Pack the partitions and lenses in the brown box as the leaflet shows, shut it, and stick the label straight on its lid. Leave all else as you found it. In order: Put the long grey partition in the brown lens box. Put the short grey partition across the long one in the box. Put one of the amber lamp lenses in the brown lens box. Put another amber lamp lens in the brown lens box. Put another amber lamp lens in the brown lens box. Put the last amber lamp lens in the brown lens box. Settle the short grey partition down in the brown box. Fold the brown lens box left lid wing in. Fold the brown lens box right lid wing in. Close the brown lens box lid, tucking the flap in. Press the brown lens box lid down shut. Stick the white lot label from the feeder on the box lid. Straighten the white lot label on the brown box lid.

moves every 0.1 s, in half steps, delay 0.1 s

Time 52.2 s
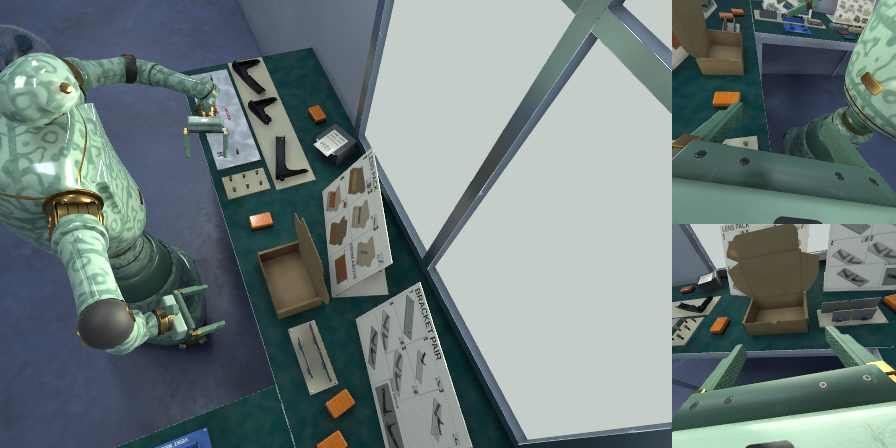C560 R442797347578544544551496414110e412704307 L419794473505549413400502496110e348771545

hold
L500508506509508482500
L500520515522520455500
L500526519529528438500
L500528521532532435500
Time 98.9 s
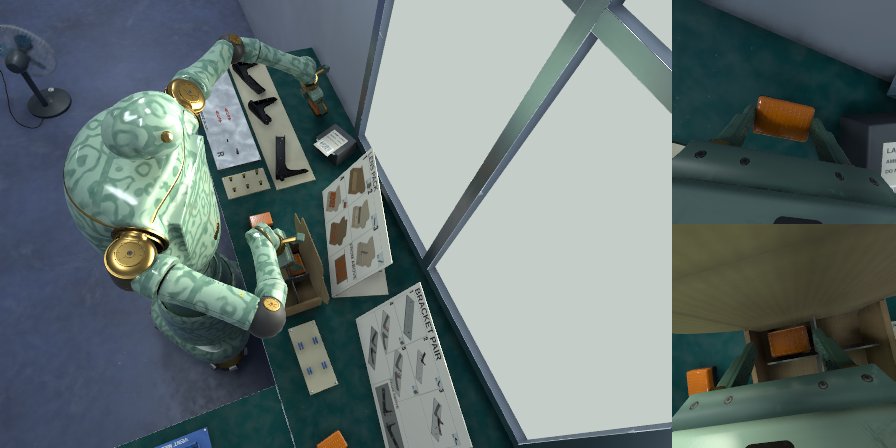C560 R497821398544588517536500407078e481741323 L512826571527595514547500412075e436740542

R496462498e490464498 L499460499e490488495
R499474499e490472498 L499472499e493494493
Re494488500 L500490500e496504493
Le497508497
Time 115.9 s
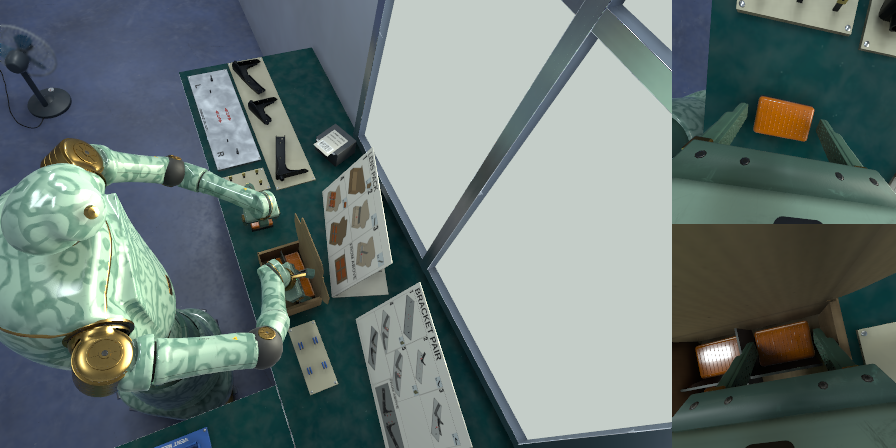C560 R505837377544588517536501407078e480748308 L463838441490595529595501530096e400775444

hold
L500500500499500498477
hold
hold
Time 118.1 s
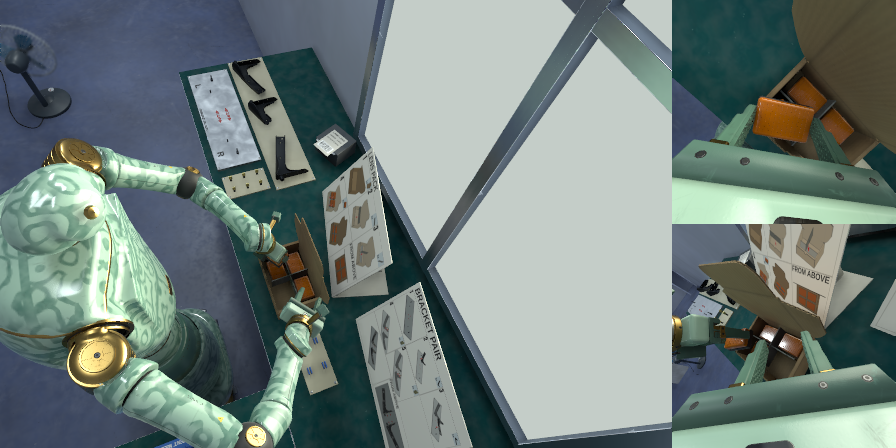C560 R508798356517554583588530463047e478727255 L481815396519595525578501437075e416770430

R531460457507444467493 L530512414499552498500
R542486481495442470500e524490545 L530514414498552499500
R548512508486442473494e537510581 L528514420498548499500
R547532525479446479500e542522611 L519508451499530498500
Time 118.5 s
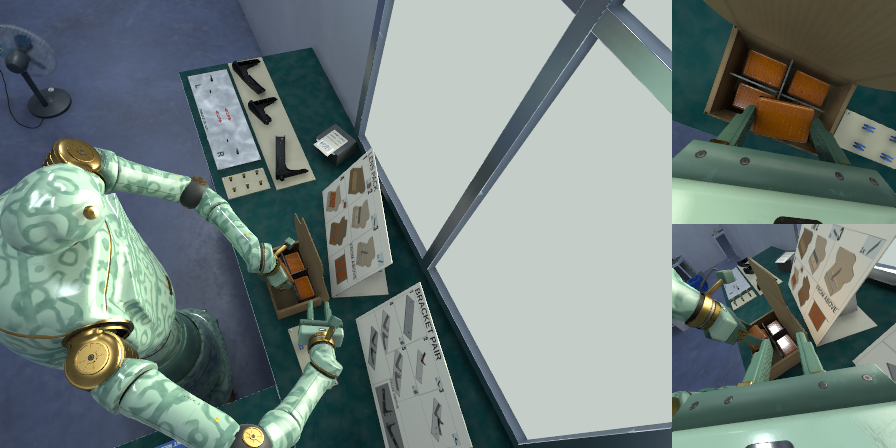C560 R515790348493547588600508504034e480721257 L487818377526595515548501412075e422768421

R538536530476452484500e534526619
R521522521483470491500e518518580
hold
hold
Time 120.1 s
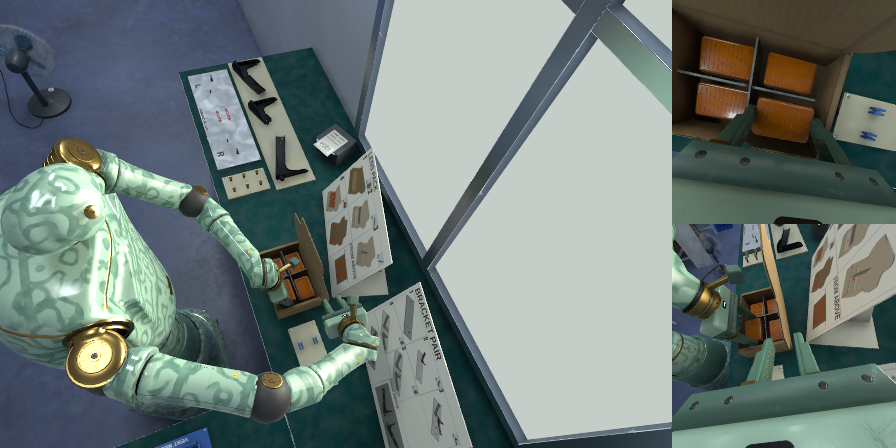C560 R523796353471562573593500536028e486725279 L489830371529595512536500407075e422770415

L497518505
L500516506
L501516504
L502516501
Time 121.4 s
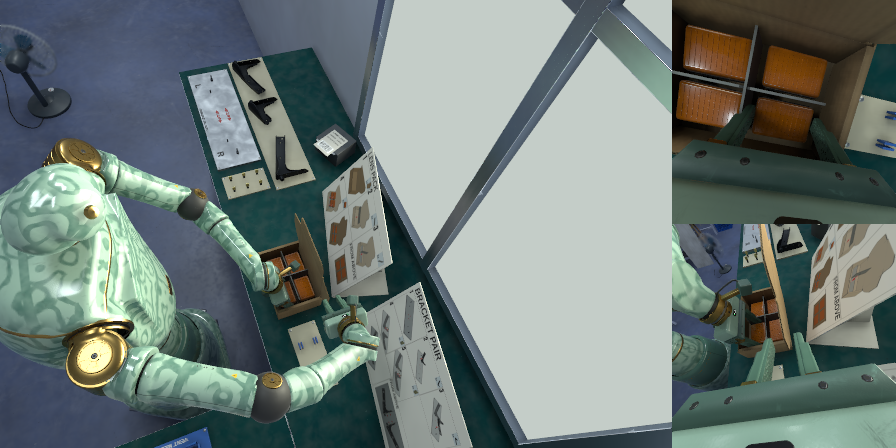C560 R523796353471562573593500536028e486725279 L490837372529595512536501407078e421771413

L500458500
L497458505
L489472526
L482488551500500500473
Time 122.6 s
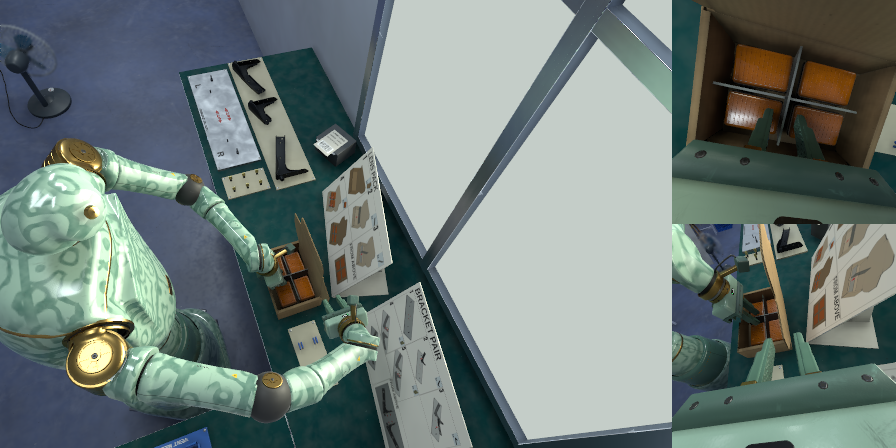C560 R523797353471562573593500536028e486726279 L485834384528595511536500407031e417772426

hold
hold
L500498500
L499498498
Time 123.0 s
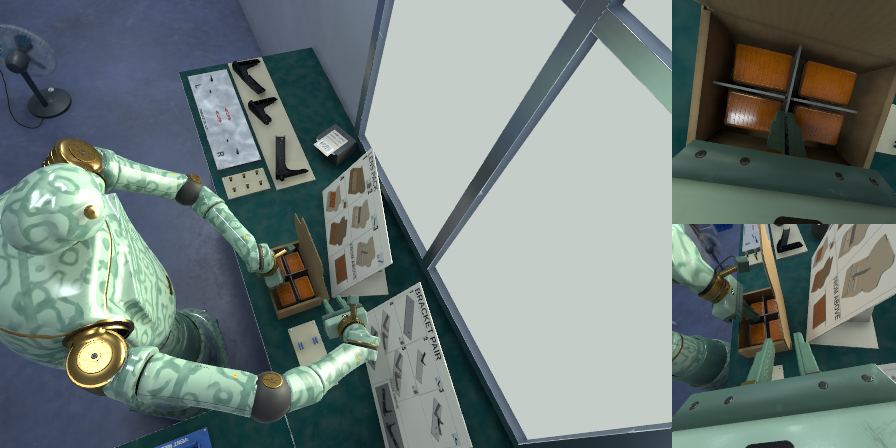C560 R523797353471562573593500536028e486726279 L485834384528595511536500407002e417772426

L502498493
L505500488
hold
L499498498500500500520
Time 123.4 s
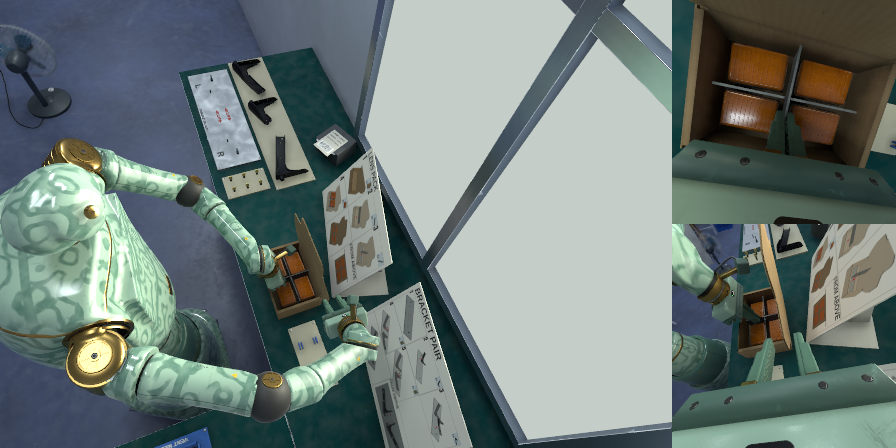C560 R523797353471562573593500536028e486726279 L486834382528595511536500407002e417772425

hold
hold
L500500500
hold
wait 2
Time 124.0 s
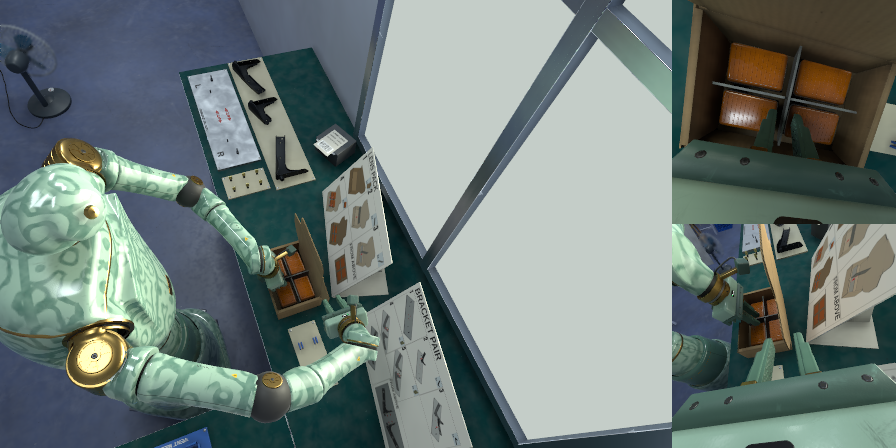C560 R523797353471562573593500536028e486726279 L486834382528595511536500407022e417772425

L500482500
L500464500
L498450501
L499442502499500496500
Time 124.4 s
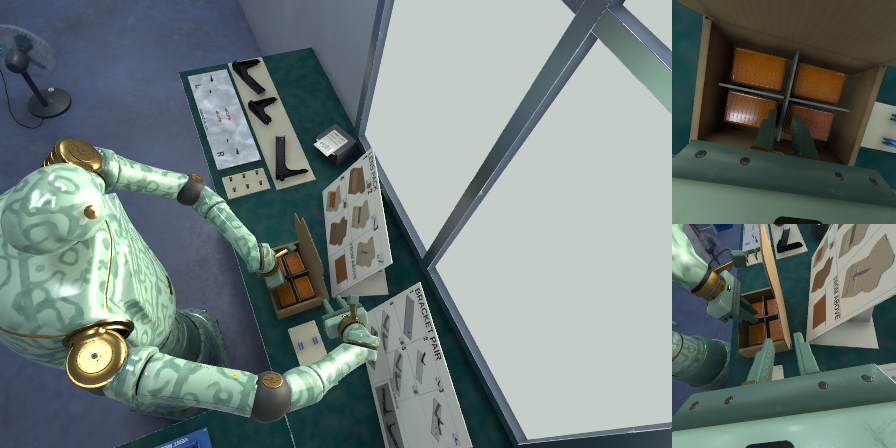C560 R523797353471562573593500536028e486726279 L486827382528595511536500407022e418770426

L502454512490504480500
L503470522480506462500
L499476532477508453500
L498474536479508450500
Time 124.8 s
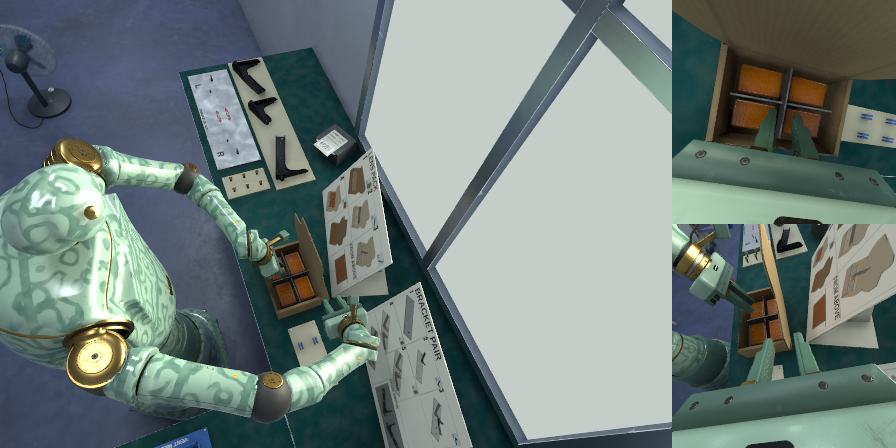C560 R523797353471562573593500536028e486726279 L486820386546589502532485407022e413771435

L499470538481510449500
L498468540483514449503
L495466545487520450500
L492464548491524450500
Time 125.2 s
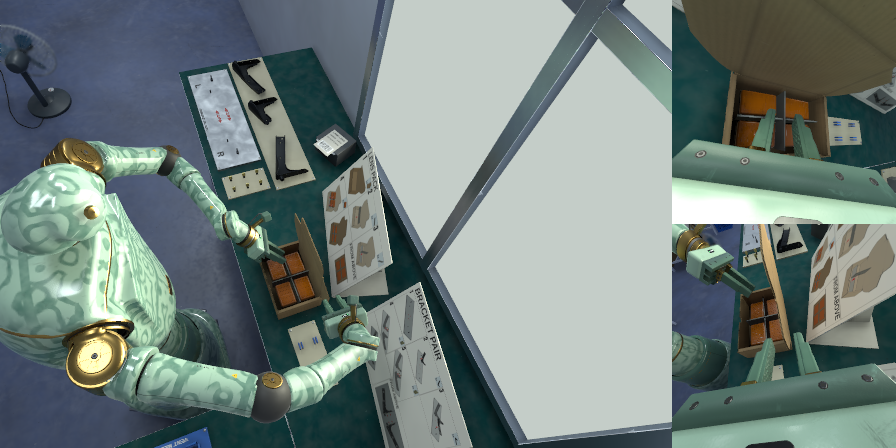C560 R523797353471562573593500536028e486726279 L486813394574565486515463408025e396772451

L487462548500530450500
L485462546506536452500
L485464546514542456500
L483468549520546461500
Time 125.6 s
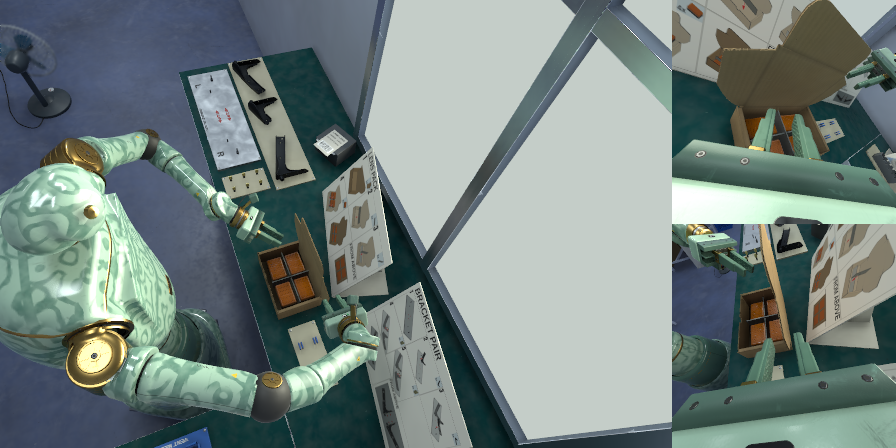C560 R523796353471562573593500536028e486726279 L484805405587537467480465408025e380768463

L481470549525550465500
L481472548531552472503
L487474548535552479500
L494476550537552485500
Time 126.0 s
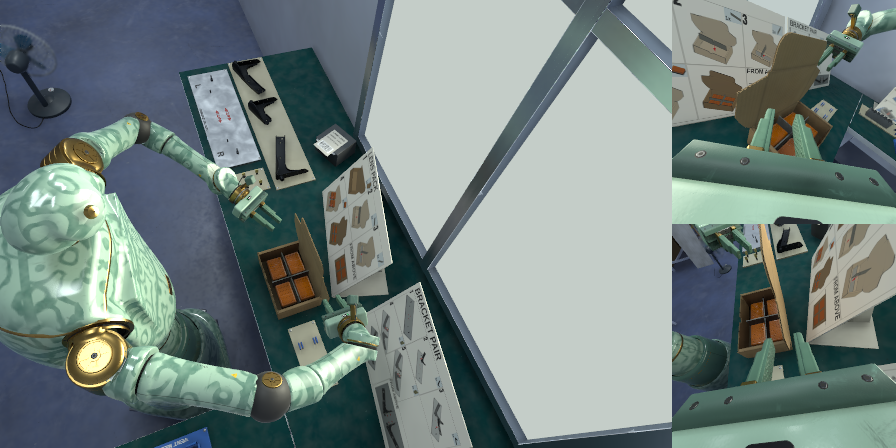C560 R523796353471562573593500536028e486726279 L480799415577527443442493419028e374759470

L504480549535548492500
L516486547535546500500
L532492536533542511500
L545498526529536520500
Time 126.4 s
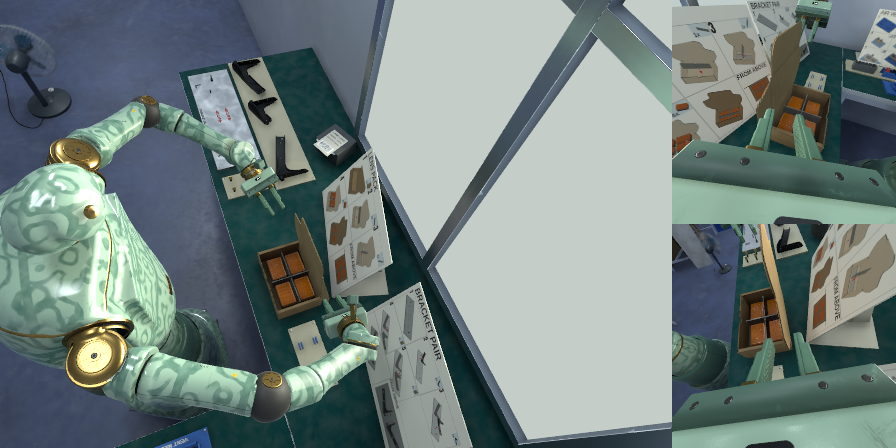C560 R523796353471562573593500536028e486726279 L482795425555541427418514445028e383746475

L551502516522528531500
L548504508517520535500
L530502503511512524500
L511498501
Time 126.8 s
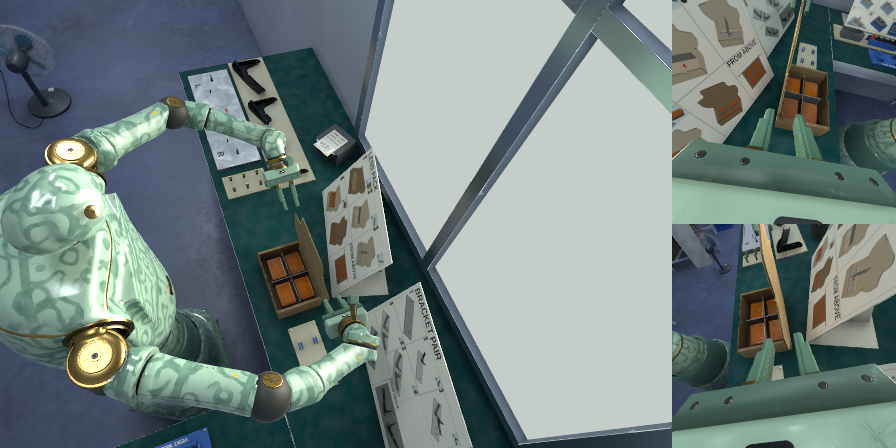C560 R523797353471562573593500536028e486725279 L492796428530560426407501463028e406737468

hold
hold
Le506490500
L501500498e510480499
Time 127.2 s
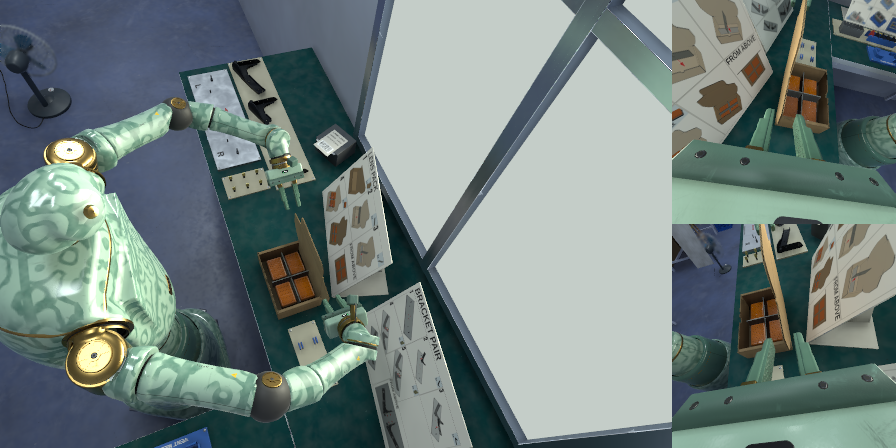C560 R523796353471562573593500536028e486726279 L493796428529562427407500464028e409736466

Le514472498
Le513466496
Le515468495
Le517468493
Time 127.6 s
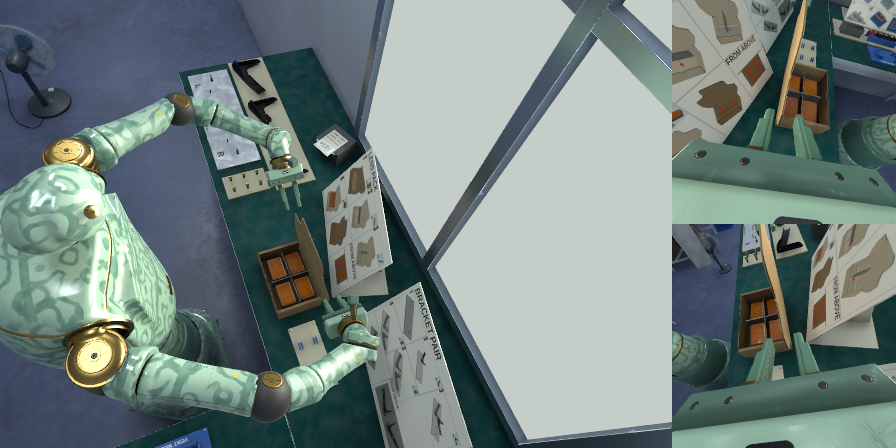C560 R523796353471562573593500536028e486726279 L493796428529562427407500464028e412729465

Le518470490
Le519470488
L498498501
Le507490496
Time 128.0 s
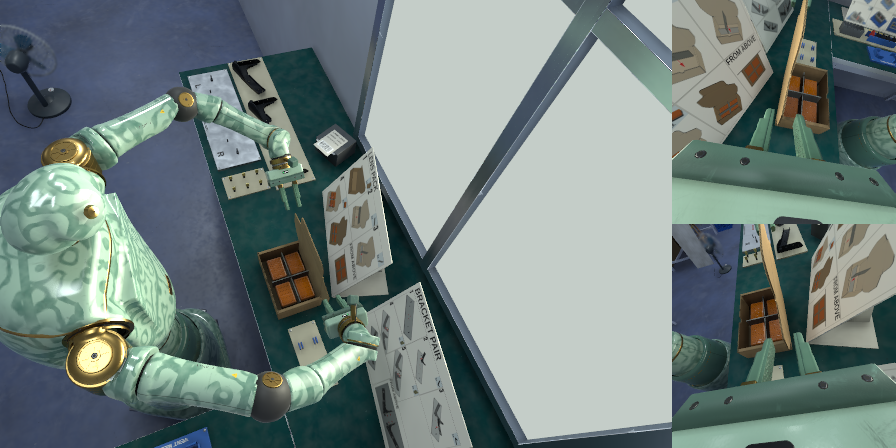C560 R523797353471562573593500536028e486725279 L493796428529562427407500464028e416723463

hold
hold
R491514517 L509514481e506518492
R481528535 L516528462e514530483
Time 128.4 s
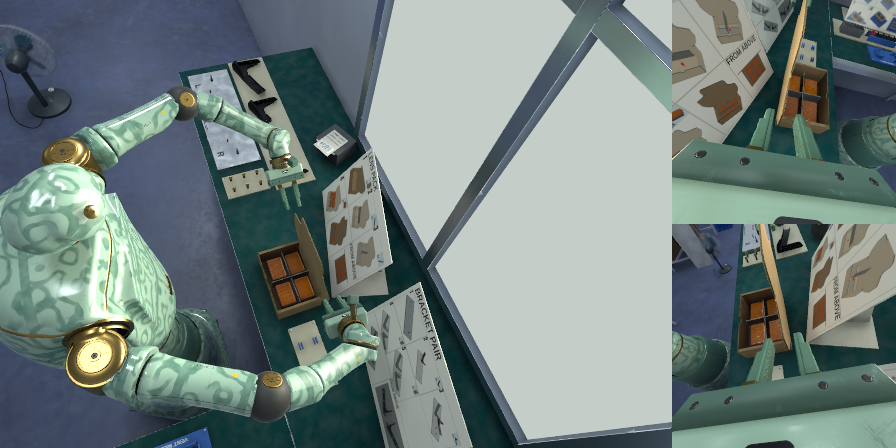C560 R523797353471562573593500536028e486726279 L493796428529562427407500464028e416723463

R481530535500502500500 L514530462
R488524529 L512522471500500500500
R489520524 L509520474
R490516522 L507520475
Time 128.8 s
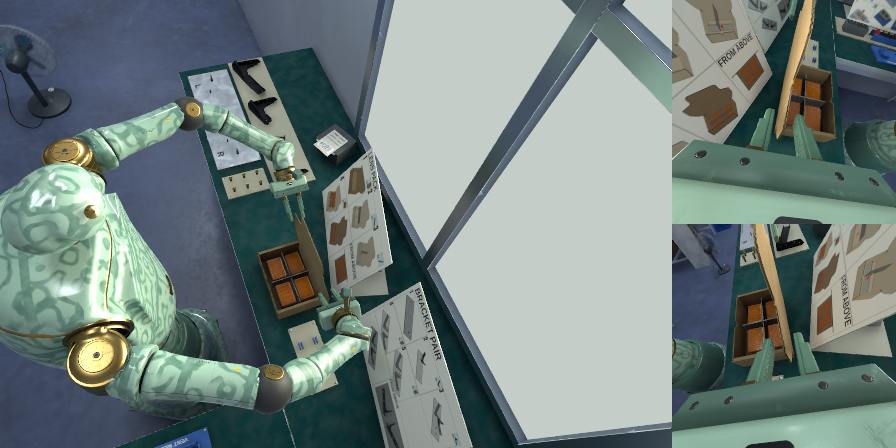C560 R520803361472562574593500536028e487729283 L496802420528562426407500464028e419728459

R494510514 L504510486
L500502494
hold
R499498498500500500472 L498498501500500500472
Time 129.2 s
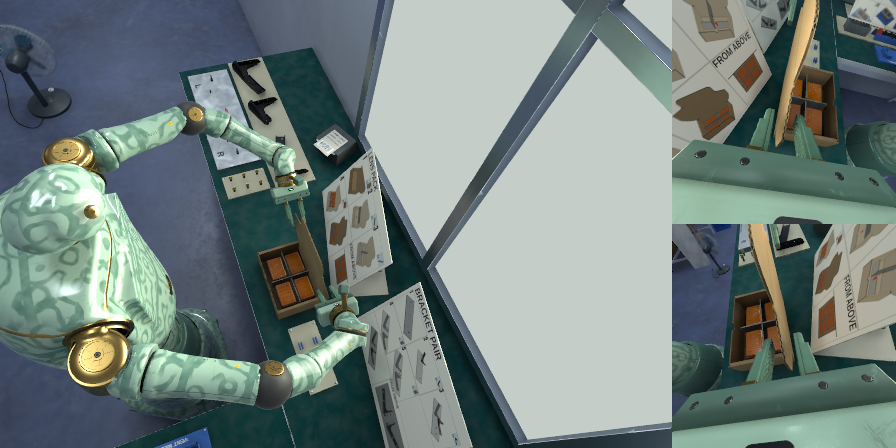C560 R519805363472562574593500536028e486731285 L497804417528562426407500464028e421730457

hold
L500500500
hold
hold
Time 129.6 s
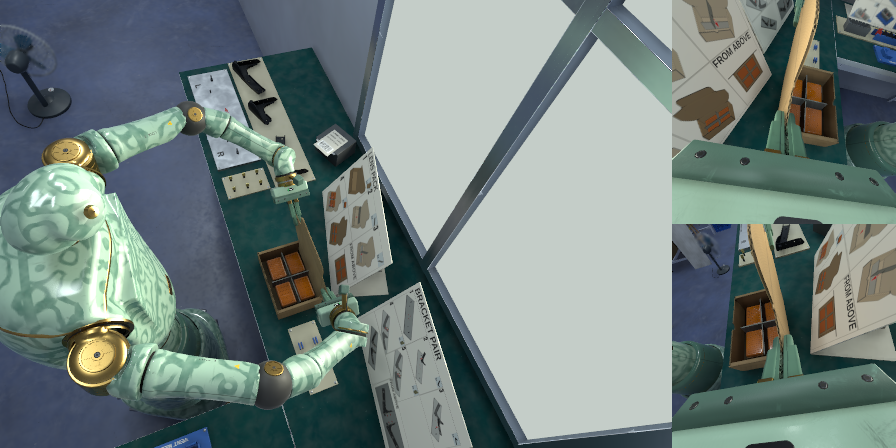C560 R519805363472562574593500536002e486731285 L497804417528562426407500464002e421730457

hold
R496500499500514500500 L497500497500484500500
R494500500500530500500 L494500495500470500500
R491500498500536500500 L492502494500464500500
R491500498500536500500 L492502494500464500500
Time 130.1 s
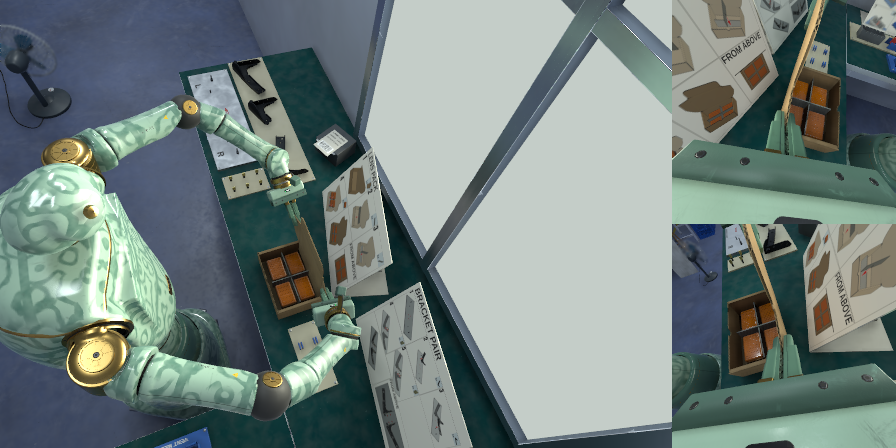C560 R518805363483562577598500522002e486730280 L496804417539562431413500451002e417728461

R491500498500538500500 L492502494500464500500
R490500501500538500500 L492502494500462500500
R490500501502536499500 L493502492499462498500
R490500501502536499500 L493502492499464498500
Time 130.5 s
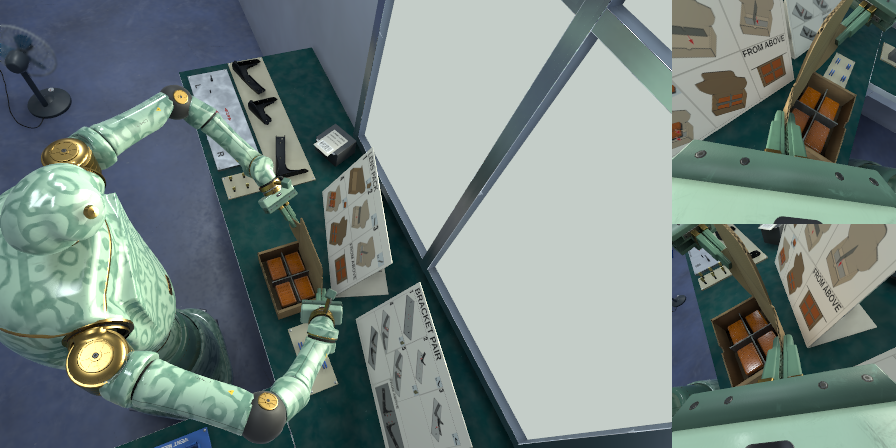C560 R516805362506561579600498494002e484727270 L495804416557561445430502429002e411726467

R490500503502536499500 L493502492499464498500
R490500503502534499500 L493504492499464498500
R490502503502534499500 L493504492499464498500
R490502503502534499500e494526493 L493504490499466498500e494530500
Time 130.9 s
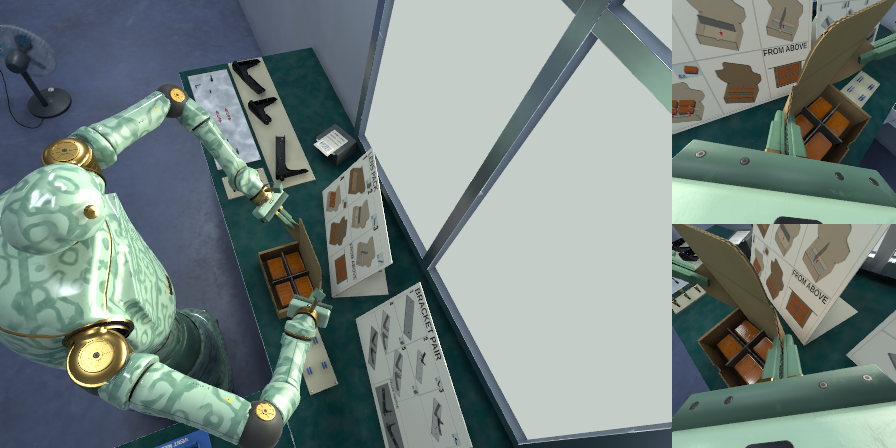C560 R514805362529559575594497467002e483728266 L494804415572560463453503412002e407727469

R490502503504536499500e493534496 L493504490499466496500e493538498
R490502503504536499500e495532504 L493504490499466496500
R491502505504534499500e495536512 L495506489499466496500
R491502505504534499500 L495506489498466494500
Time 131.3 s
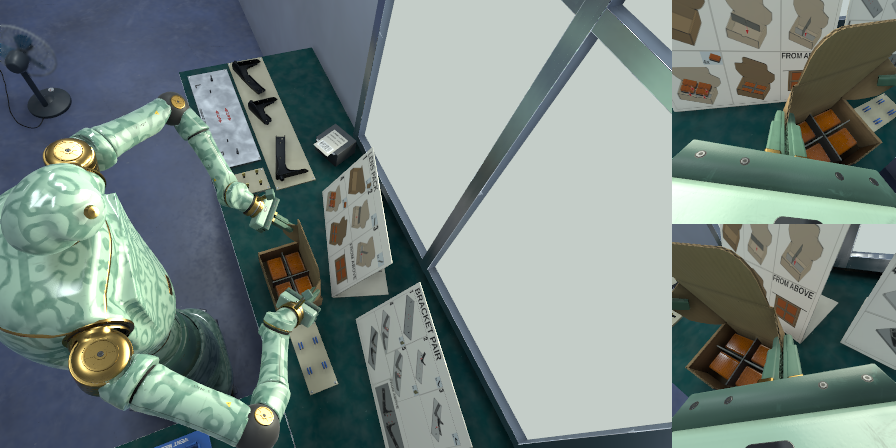C560 R512805363550557566581496442002e481735265 L492804413581557484478504403002e406734468

R491504505506534498500 L495506489498466494500
R491504505506534498500 L495506489498466494500
R491504505506534498500 L495506489498466494500
R491504505506534498500 L495508489498466492500
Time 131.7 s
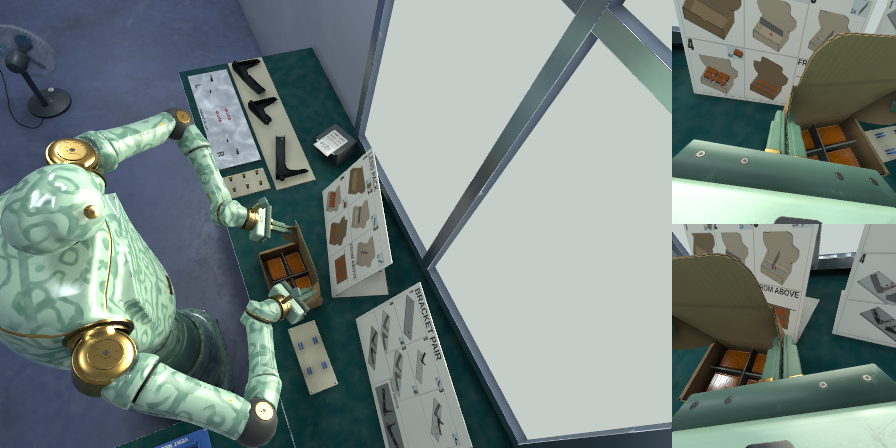C560 R510806363570551550560497420002e479747271 L491804411585552509509503400002e408747462

R491504505507532496500 L493508490498466492500
R491506505509532495500 L493508490499468490500
R488508502510528491500 L490512488500472485500
R485510500512524486500 L486514488502476480500
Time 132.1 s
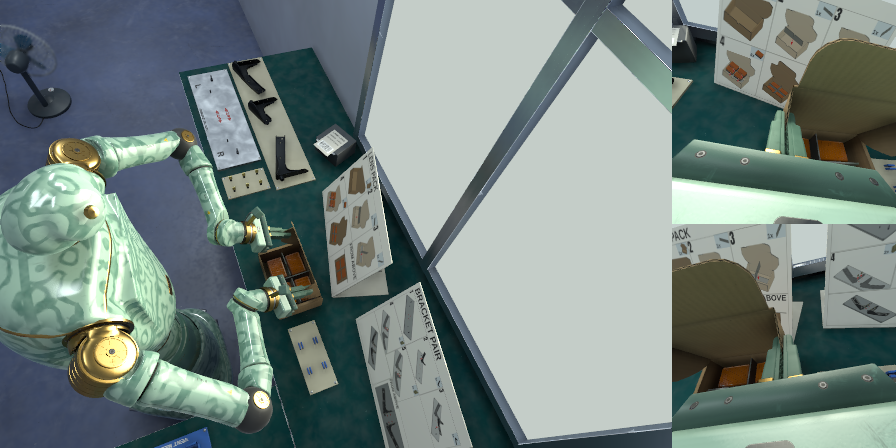C560 R508806364582545536540499409002e476756276 L490805410585545528531501405002e409756455

R480514498513520481500 L482518489505482475500
R477516494514514477500 L478520488506486473500
R475520493513508473500e469538516 L474524489508492470500
R477522492512502471500 L472526492512496469500
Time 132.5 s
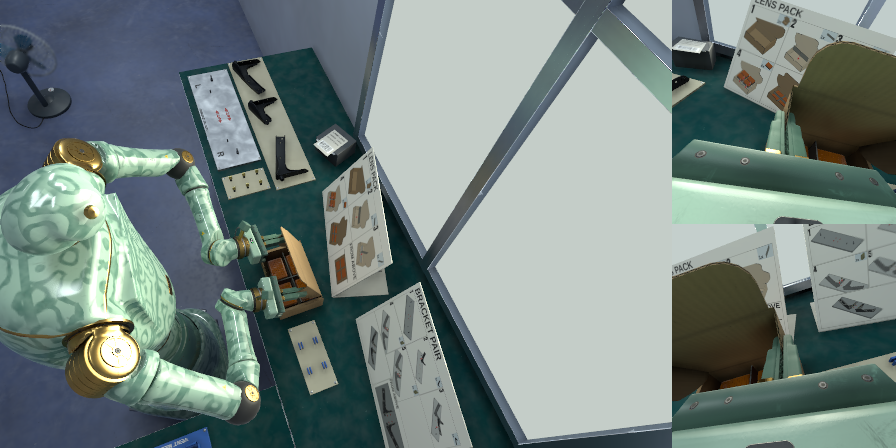C560 R504809363593525528528503404002e469768281 L487808407588525541543497410002e407768446

R477524492510500470500 L475528493512500471500
R479526492510500470500 L475528493512500471500
R479526492510500470500 L477530492512500471500
R481526491508498472500 L477528492511500474500
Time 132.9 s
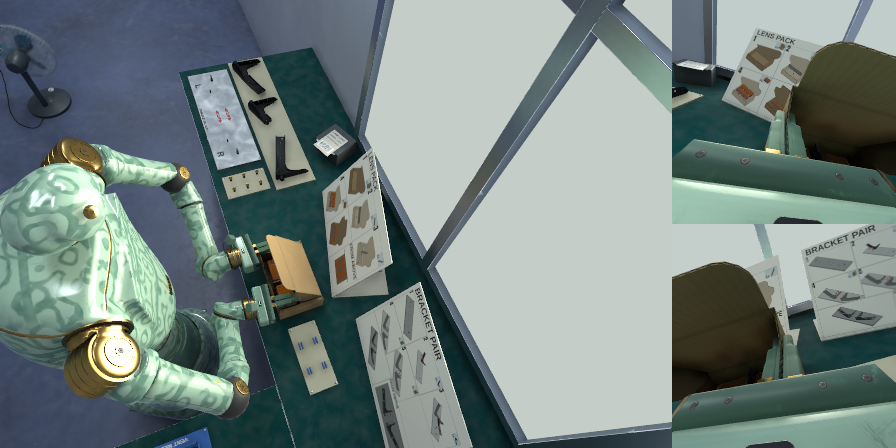C560 R499814361595497530530505405002e461776285 L482812405591497541541495409002e403776439

R488518495504498484500 L484520494506500486500
R495508497 L491510498501500498500
hold
hold
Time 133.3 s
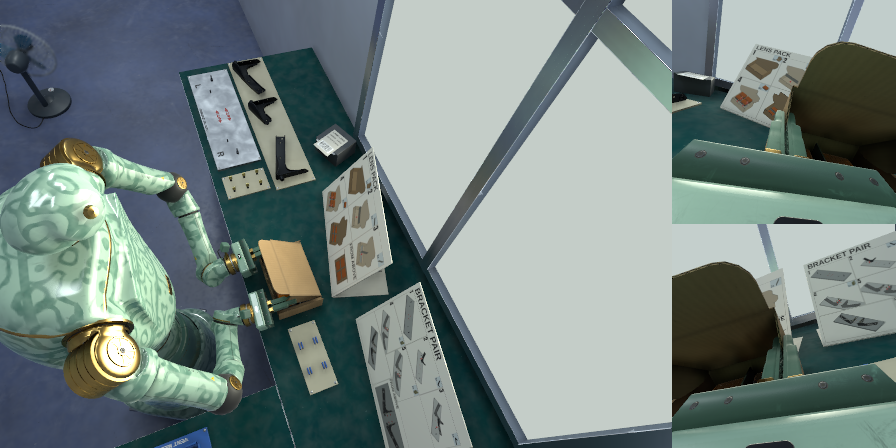C560 R497816361594485531532505405002e457780288 L480815405590485540540495408002e401780433

R498502501499502504520
hold
hold
hold
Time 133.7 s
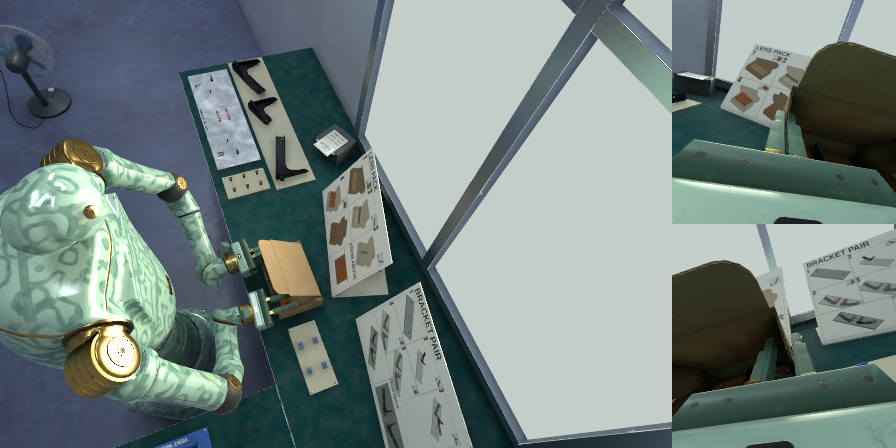C560 R497816361594486530531505405022e456780288 L480815405590485540540495408002e401780433

R480500489498498501500
R442504474499496502500
R431496466495490506500
R455478470492482509500e527470444
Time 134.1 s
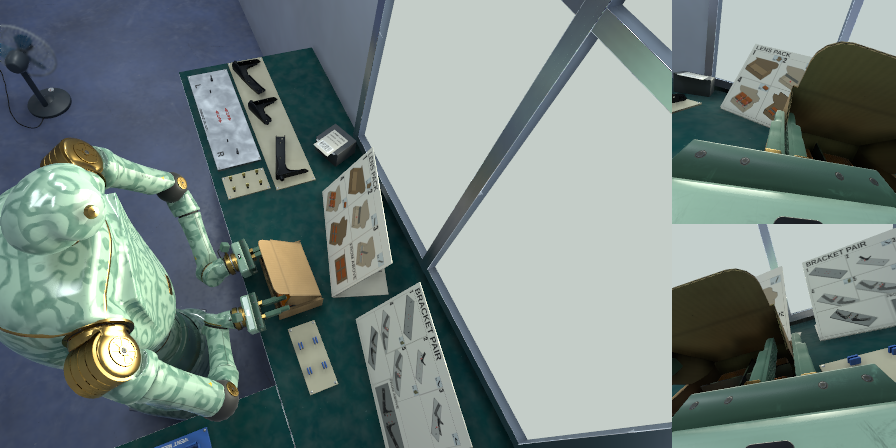C560 R489817357594488533533505406022e455781284 L480815405590485540540495408002e401780433

R481462472489476512496
R491454471486472517500
R494450475486470517497
R496450480484468517500
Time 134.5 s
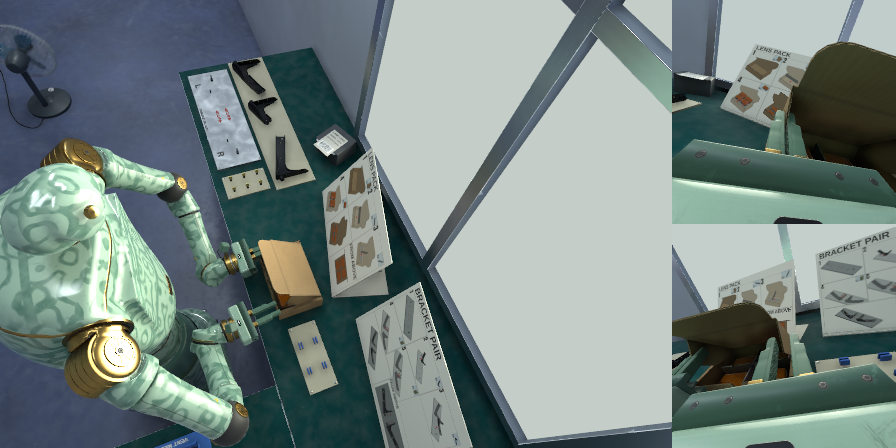C560 R484809351587502550550501413014e463771271 L480815405590485540540495408002e401781434

R495450491484470517496
R496450501482470518500
R499450511482472518500e526414461
R500450521480472516500e514424464
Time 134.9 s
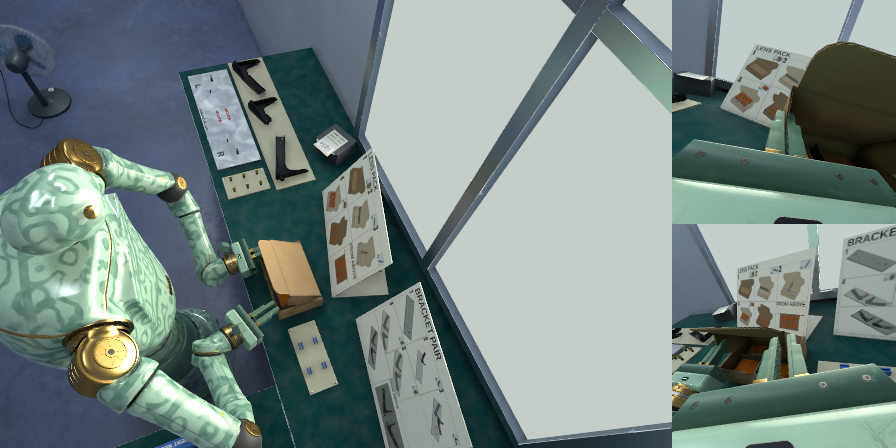C560 R484798349572520566568499426010e472752259 L480815405590485540540495408002e401781433

R500452527480472516497
R499454532480472516500
R501462539482474516495e517440501
R502472549482478516500e520456517
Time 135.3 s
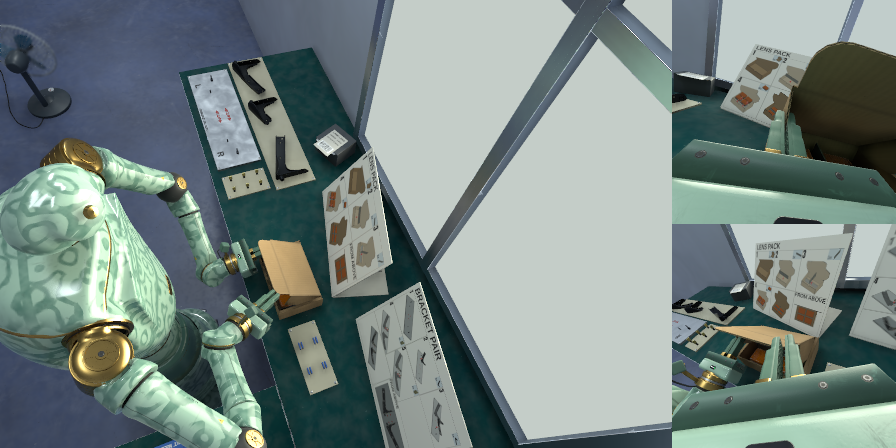C560 R484789355555539574581498441000e476735255 L480815405590485540540495408002e401780433

R504490563481480514500
R510512583483484512500
R509528585486488508500
R500534569490492507500
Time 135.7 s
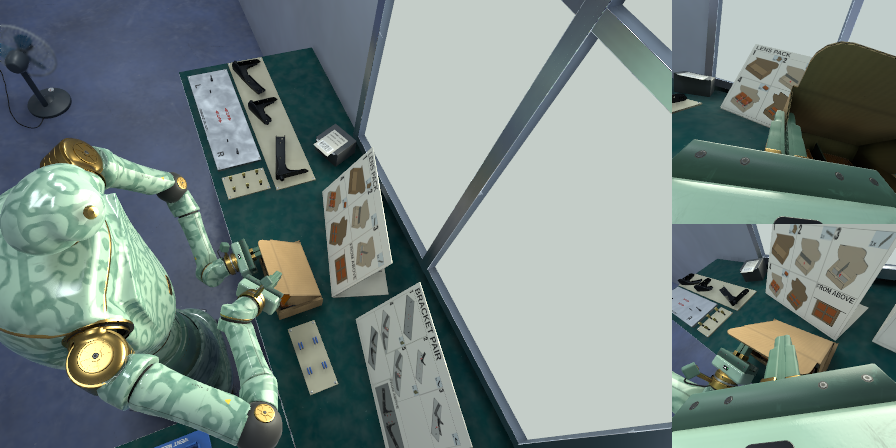C560 R486789371540553575588500453000e483727265 L480815405590485540540495409002e401780433

R489532545493496504500
R478528523
R478520509
hold
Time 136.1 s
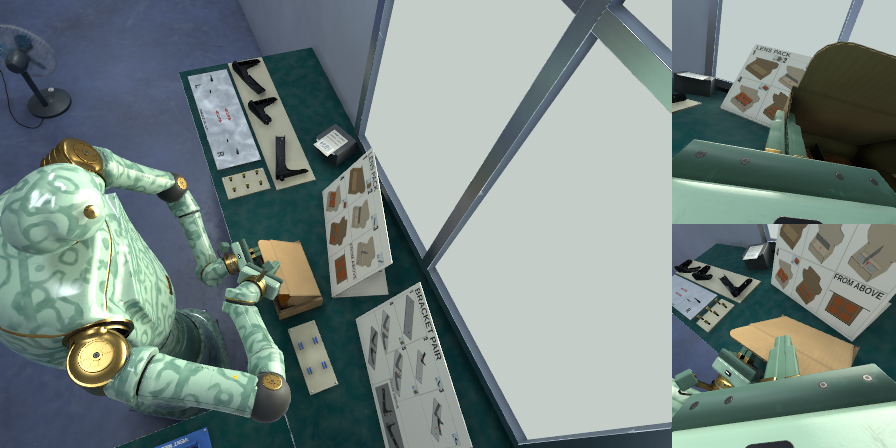C560 R483796379536557573589500455000e486729279 L480815405590485540540495408002e401781433

R496502501
hold
hold
L498504501499500502520
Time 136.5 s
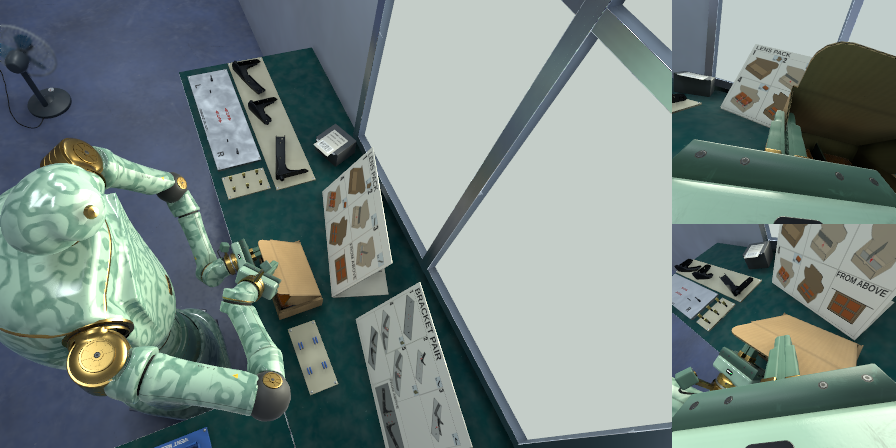C560 R482796380537557573589500455000e486731280 L480815405590485540540495408002e401781433

hold
L500502500
hold
L478502490e496502501
L442508474499500502500
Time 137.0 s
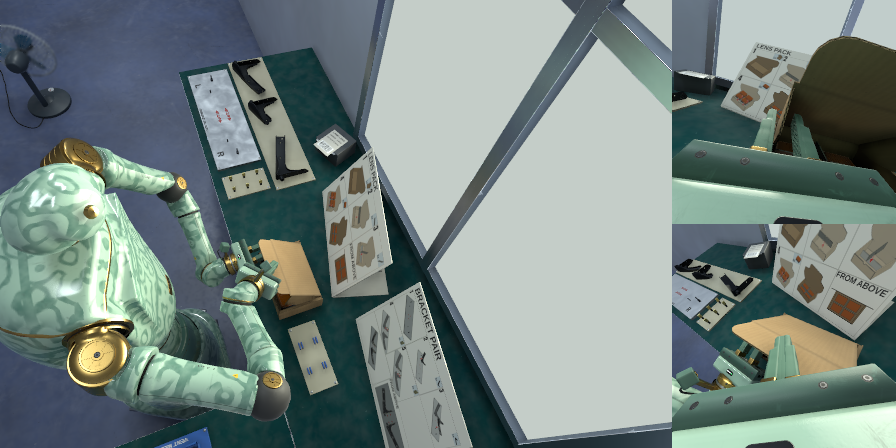C560 R482796380537557573589500455000e486731280 L479816405590486540540495409022e401781433

L432504481500506506500
L449492511500514513500
R500500500 L474482539499520517500
L490476557500524521500
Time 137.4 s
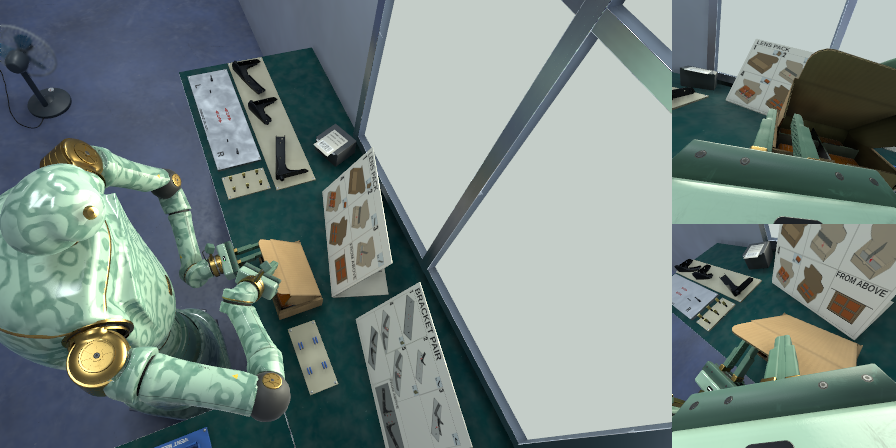C560 R482796379537557573589500455000e486731280 L468816403593491536536497407022e395780440

R498504499 L503472560499526525500
R490512495500502500500 L514472554496522528500e515402585
R485518492500504500500 L528472546497516530503
R483520493 L543474537495510533500
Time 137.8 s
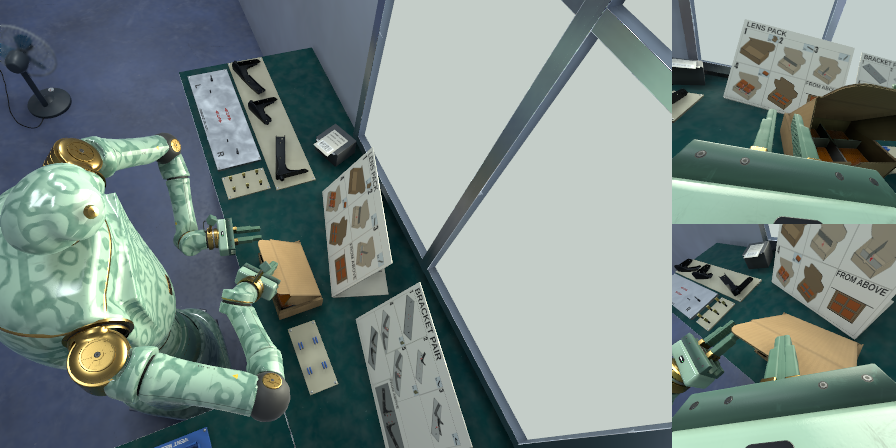C560 R481797379537557573589500455000e486732280 L468811414598510519519500402022e396763460

R483520493500502500500 L551474531496506535508
R483520493500504500500 L554474526496504537500
R484522494498504501500 L554478519494502537507e537416512
R486522494498504501500 L555482511494502535500e544422499
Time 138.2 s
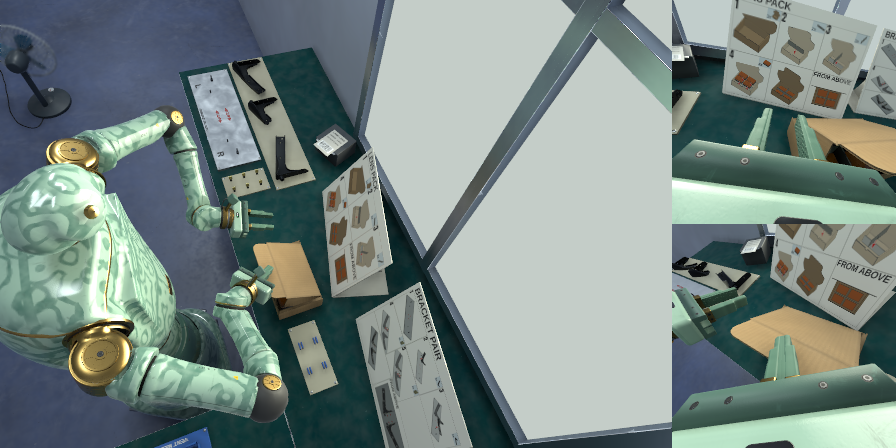C560 R478802378539557572588500452000e484737280 L478806422593535513513501401033e401744468

R488522495500506500500 L557488502494498535508e550432487
R488522495500506500500 L554496492492496536500e558440472
R488522495500506500500 L556502479492492536508
R488522495500506500500 L555508469492490536500
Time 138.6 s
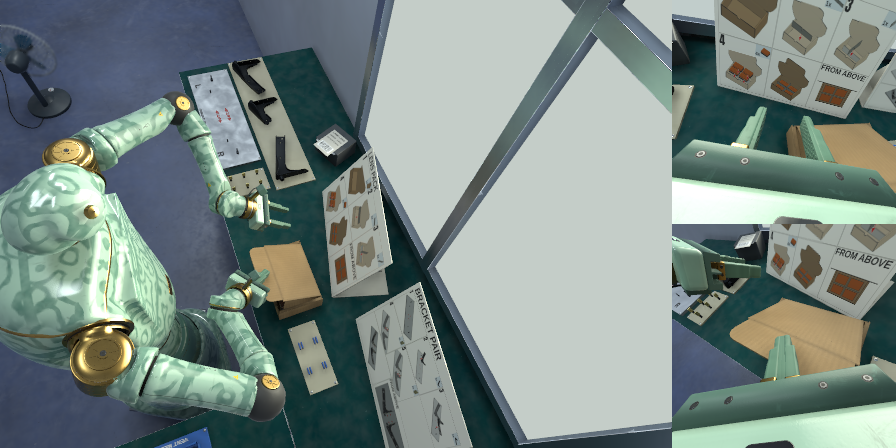C560 R475807376542557570586500449000e483743281 L490804422580558510513499401048e412730465

R488516495 L554514459494488535507
R493508498500502500500 L555518452494484535500
L551522449493484533508
L547526448493486531500
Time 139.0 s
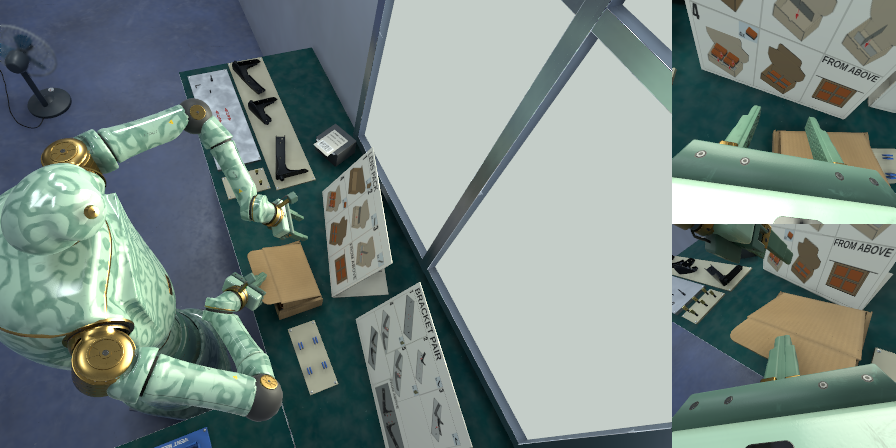C560 R473810376544557569584500446000e481747281 L503807414561578514522499403063e428722450

L538540451494486527508
L528560454494488521500
L516578462496490514500
L505588467497492509500
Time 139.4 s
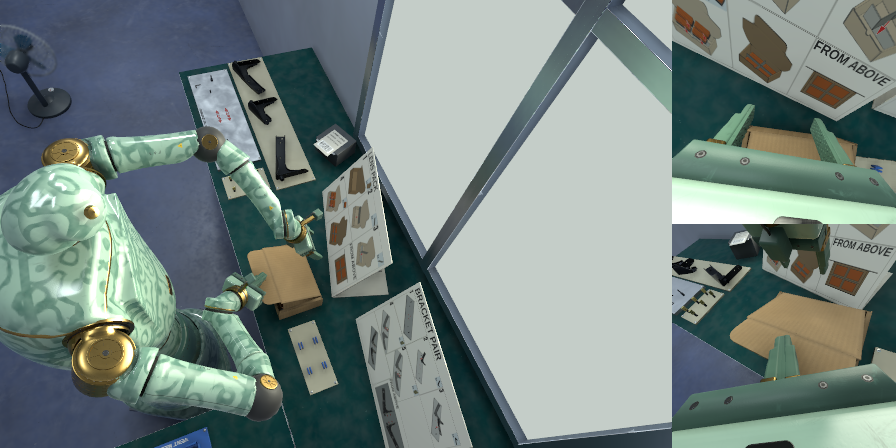C560 R473810376544557569584500446000e481747281 L512816403543589515532500405079e437729430

L495576476497494505500
L486552488
L486526496
L491510498
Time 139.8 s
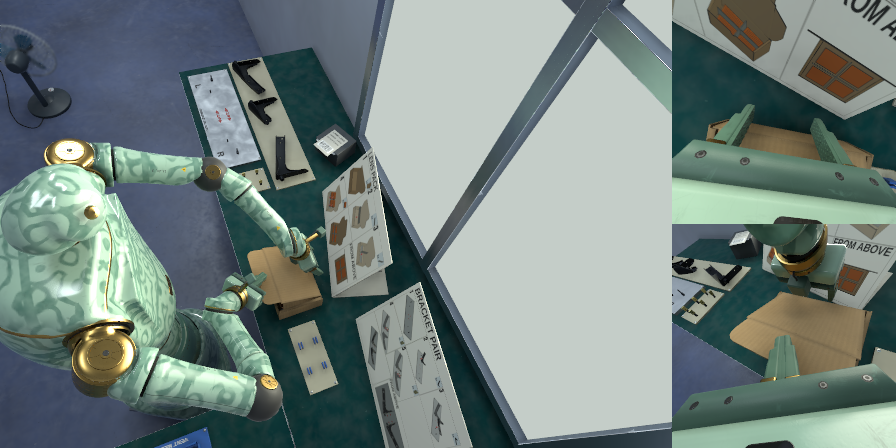C560 R473810376544557569584500446000e481747281 L512832397538592514536500407079e437742419

hold
hold
hold
R492512500500502500500
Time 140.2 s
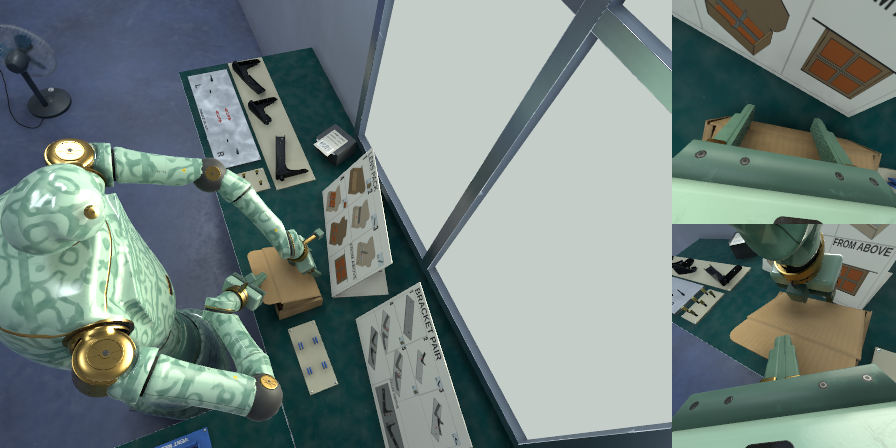C560 R473810376544557569584500446000e481747281 L511833397538591515536500407079e437743420

R485526500500506500500
R482532501501508502500
R484532501500508500500
R485532500500508500500
